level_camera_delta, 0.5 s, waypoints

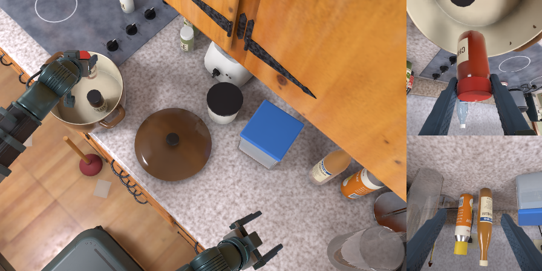R 181 978 90, 61 71 36, -52 0 86, 80. L -306 989 564, 0 75 66, -100 -1 0, 45. Camera 1209, 3 95 32, 100 -3 0

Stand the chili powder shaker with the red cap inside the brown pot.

R500500500500500500500 L452499494500485500490
